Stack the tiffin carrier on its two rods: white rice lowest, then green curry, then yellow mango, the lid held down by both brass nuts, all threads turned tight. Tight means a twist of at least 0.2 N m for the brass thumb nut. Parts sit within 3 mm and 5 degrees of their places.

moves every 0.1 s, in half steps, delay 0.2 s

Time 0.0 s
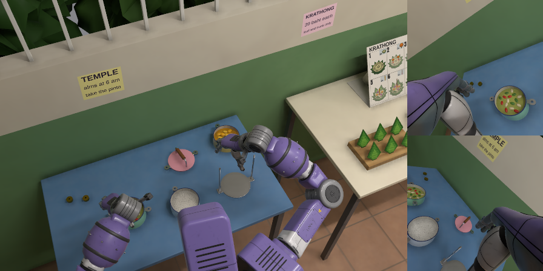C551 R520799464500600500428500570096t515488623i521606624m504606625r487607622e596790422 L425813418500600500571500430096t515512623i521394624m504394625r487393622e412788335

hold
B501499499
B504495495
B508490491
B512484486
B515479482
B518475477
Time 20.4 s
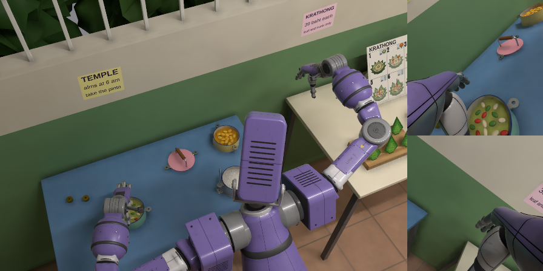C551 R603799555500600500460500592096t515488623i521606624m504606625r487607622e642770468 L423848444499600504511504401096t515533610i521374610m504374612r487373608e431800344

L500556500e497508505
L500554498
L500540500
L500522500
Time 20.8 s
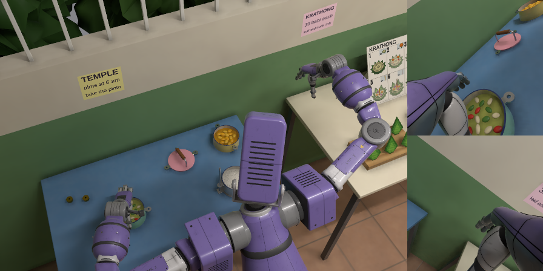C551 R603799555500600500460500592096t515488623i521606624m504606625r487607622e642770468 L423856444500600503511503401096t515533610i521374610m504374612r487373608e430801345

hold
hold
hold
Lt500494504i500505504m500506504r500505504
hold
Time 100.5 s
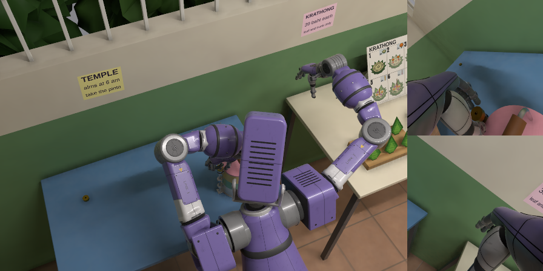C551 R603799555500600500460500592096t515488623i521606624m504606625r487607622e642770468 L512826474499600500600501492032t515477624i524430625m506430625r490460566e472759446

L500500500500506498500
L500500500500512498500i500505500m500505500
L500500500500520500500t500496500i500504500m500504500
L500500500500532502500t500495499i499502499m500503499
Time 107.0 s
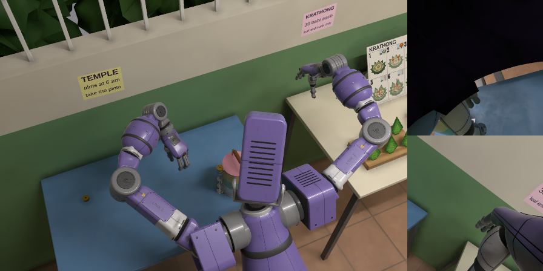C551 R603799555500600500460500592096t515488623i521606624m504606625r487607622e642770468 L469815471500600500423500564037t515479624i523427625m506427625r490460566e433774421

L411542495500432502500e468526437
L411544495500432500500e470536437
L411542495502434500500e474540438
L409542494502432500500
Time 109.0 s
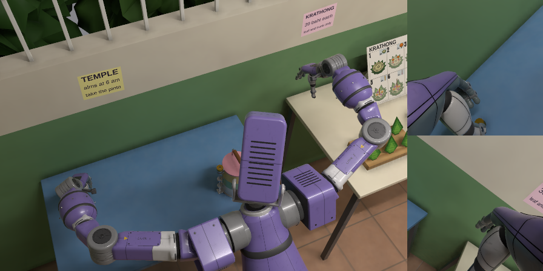C551 R603799555500600500460500592096t515488623i521606624m504606625r487607622e642770468 L376857465500600500517500401037t515479624i523427625m506427625r490460566e419796382

L498500501500498500500
hold
hold
L501504502
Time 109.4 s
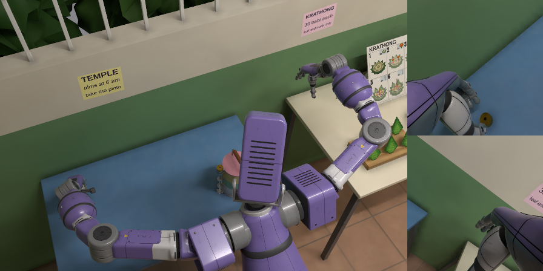C551 R603799555500600500460500592096t515488623i521606624m504606625r487607622e642770468 L372859465500600500527500404037t515479624i523427625m506427625r490460566e419795383

L500514502
L500528500
L498542500
L498540500
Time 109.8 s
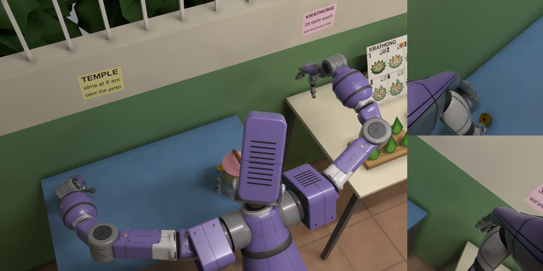C551 R603799555500600500460500592096t515488623i521606624m504606625r487607622e642770468 L372860466500600500527500404037t515479624i523427625m506427625r490460566e419796384

L500534500
L502518500
L500508500
hold
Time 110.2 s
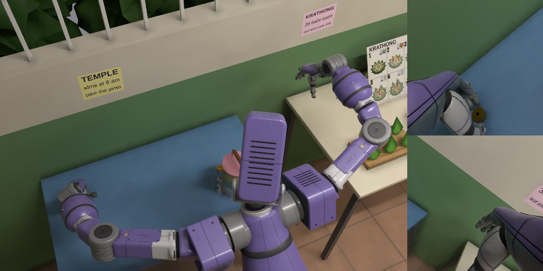C551 R603799555500600500460500592096t515488623i521606624m504606625r487607622e642770468 L372867465500600500527500404037t515479624i523427625m506427625r490460566e419799385

L500500500
Lt500499500
Lt500494500i500506500m500506500
Lt500488500i500511500m500511500
Lt500492500i500509500m500509500
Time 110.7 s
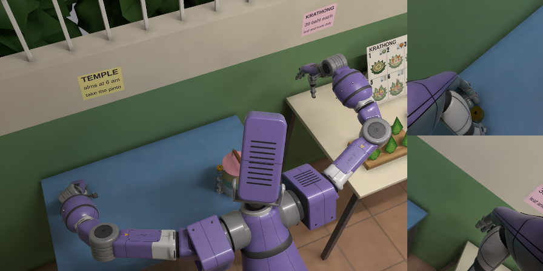C551 R603799555500600500460500592096t515488623i521606624m504606625r487607622e642770468 L372868465500600500526500404037t515479624i523427625m506427625r490460566e419799386

Lt501491498i500504499m500504499r500500499
Lt502479493i499509497m499508496r500500497
Lt504467486i498515494m499514493
Lt504468486i497516494m499515493r500500497
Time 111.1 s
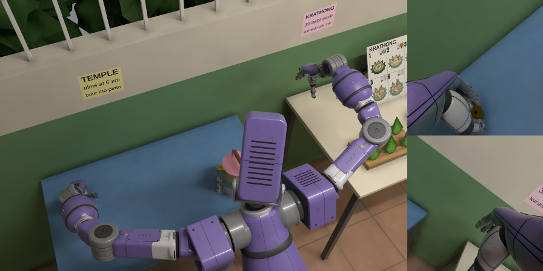C551 R603799555500600500460500592096t515488623i521606624m504606625r487607622e642770468 L372868465500600500527500404022t515472625i524435626m506435626r490460566e419799386

Lt503468486i497518494m500517493r500500497
hold
Lr500500497
hold
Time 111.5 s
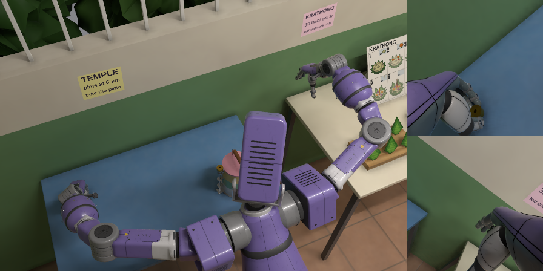C551 R603799555500600500460500592096t515488623i521606624m504606625r487607622e642770468 L372868465500600500527500404018t516468623i523435625m506435625r490460562e419799386

L500494500m499516493r500499497
L500488500
L500470500t503469487i497516494m499515493
L500450500t503470487r500499499
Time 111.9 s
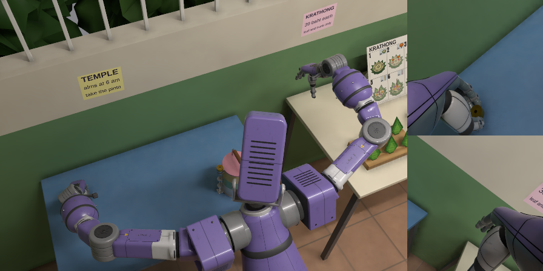C551 R603799555500600500460500592096t515488623i521606624m504606625r487607622e642770468 L372868465500600500526500404018t516469624i524436625m507436625r490460558e419799385

L500444500
L500452500
Re500502500 L500472500t502470487m499514494r500499499e500484500
hold
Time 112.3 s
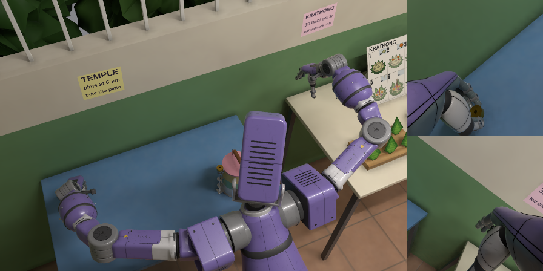C551 R603799555500600500460500592096t515488623i521606624m504606625r487607622e642770468 L372860465500600500527500404018t516469624i524436625m506436625r490458557e419797384

hold
L500500500
hold
B499498500
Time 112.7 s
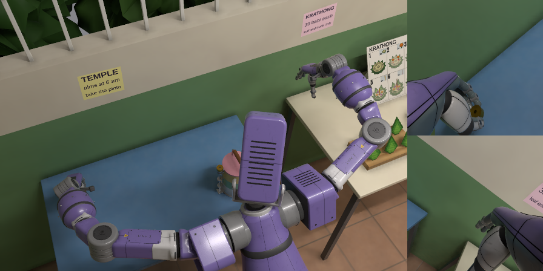C551 R603799555500600500460500592096t515488623i521606624m504606625r487607622e642770468 L372856465500600500526500404018t515469624i523436625m505436625r490457556e420794383

B497493500
B495486500
B492478500
B490472500
B489468501
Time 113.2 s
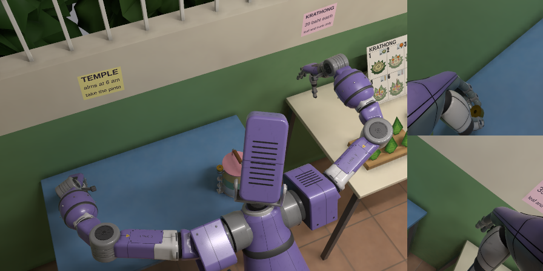C551 R605799555500600500460500592096t515488623i521606624m504606625r487607622e645770468 L374856465500600500527500404018t515469624i523436625m505436625r490457556e422794384

B488466501
B488466500
B488467500
B489470500
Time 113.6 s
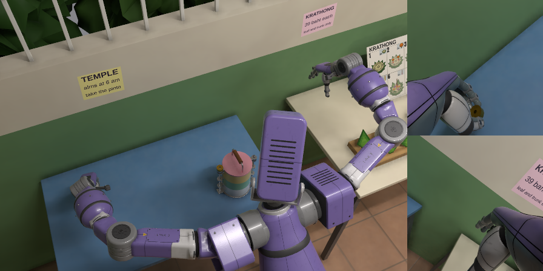C551 R619799556500600500460500592096t515488623i521606624m504606625r487607622e659770469 L388856466500600500527500404018t515469624i523436625m505436625r490457556e436794384

B490474500
B493480500
B496487500
hold
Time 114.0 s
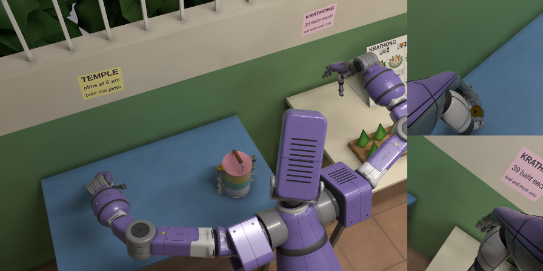C551 R633799557500600500460500592096t515488623i521606624m504606625r487607622e672770470 L402856467500600500527500404018t515469624i523436625m505436625r490457556e449794385

B499496500
Lt501470487i498517494m500515494 B498489501
B496480501
B495473500
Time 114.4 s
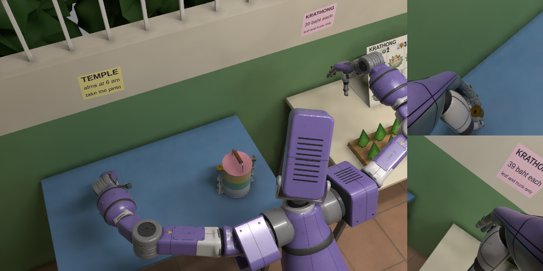C551 R636799558500600500460500592096t515488623i521606624m504606625r487607622e676770471 L405856468500600500527500404018t515469624i523436625m505436625r490457556e453794386

B494469500
B494467500
Lt503472488i497515494m500515493 B494468500
Lt503472489 B494471500
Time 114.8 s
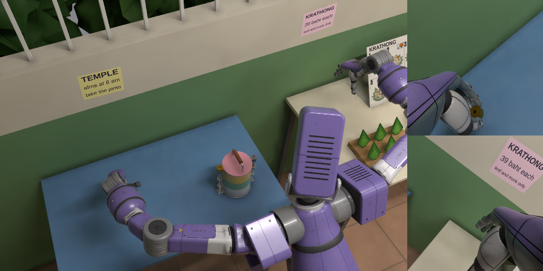C551 R646799560500600500460500592096t515488623i521606624m504606625r487607622e686770473 L415856470500600500527500404018t513468624i524436625m505435625r490457556e463794388

Lt504473489i497515495 B495477500
Lt504472488 B497485500
B499494500
hold
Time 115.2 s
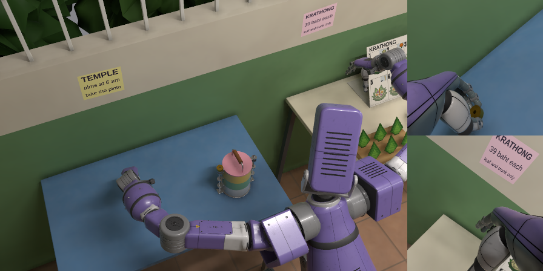C551 R658799563500600500460500591096t515488623i521606624m504606625r487607622e698770476 L427856472500600500527500404018t513469624i524436625m505435625r490457556e475794390

hold
hold
hold
hold
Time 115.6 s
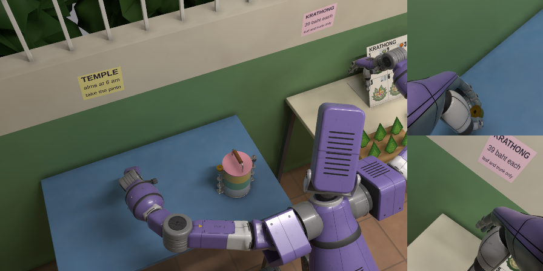C551 R659799563500600500460500591096t515488623i521606624m504606625r487607622e699770476 L428856473500600500527500404018t514468624i524436625m505435625r490457556e477794391

hold
L500492500
L502480500
L514460501500496500500
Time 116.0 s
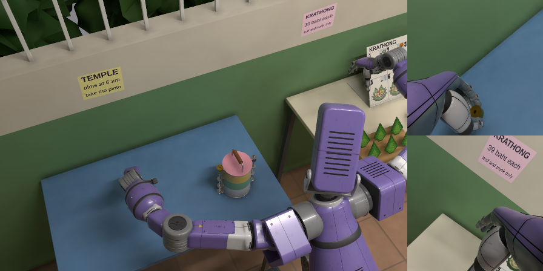C551 R659799563500600500460500591096t515488623i521606624m504606625r487607622e699770476 L428856473500600500527500404018t514468624i524436625m505435625r490457556e476794391

L530444503500488500500e501490471
L554436507500480500500e501498461
L574432510500472500500e501504461
L584434512500468500500
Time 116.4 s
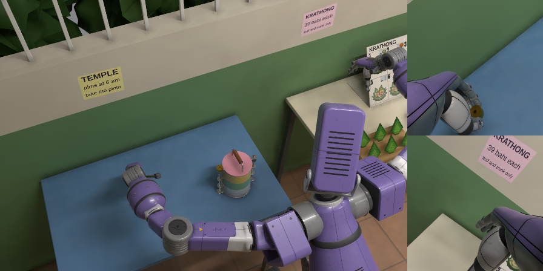C551 R659799563500600500460500591096t515488623i521606624m504606625r487607622e699770476 L433847473500600500532500405018t514468624i524436625m505435625r490457556e477793388

L587432513500466500500
L587432513500466500500
L587434513499466498500e499490514
L587434513499468498500e499484531
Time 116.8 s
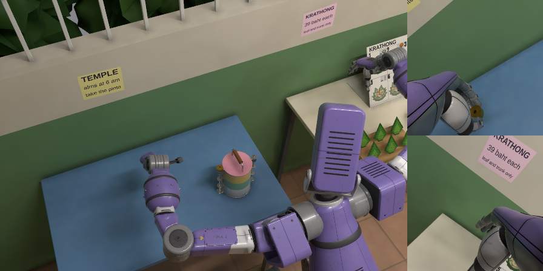C551 R659799563500600500460500591096t515488623i521606624m504606625r487607622e699770476 L450833476499600501553501415018t514468624i524436625m505435625r490457556e477793381

L587434513499468498500e499480539
L587432513500468500500e501472548
L590436511498468500500
L592442512499466498500i498516494
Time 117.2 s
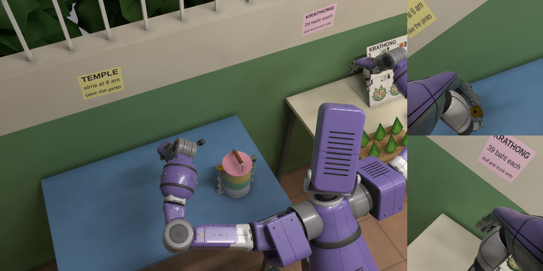C551 R659799563500600500460500591096t515488623i521606624m504606625r487607622e699770476 L468819478500600501571501430018t514468624i524436625m505435625r490457556e477789386

L598446513499464498500
L601458516497464497500
L605472515497464497500e532444588
L611484517498462500500e542438588
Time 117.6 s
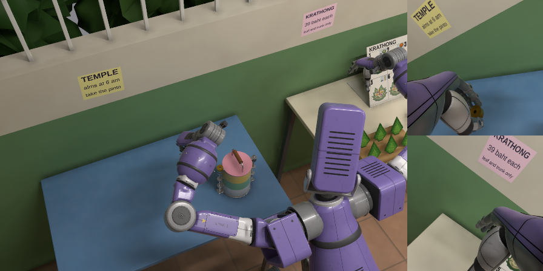C551 R659799563500600500460500591096t515488623i521606624m504606625r487607622e699770476 L487807480499600501586501449018t514469624i524436625m506435625r490457556e479781398

L610494514498460500500e550444590
L614498515498460500500e562440591
L611500517499460498500e573434581
L609500516499460498500e585432574
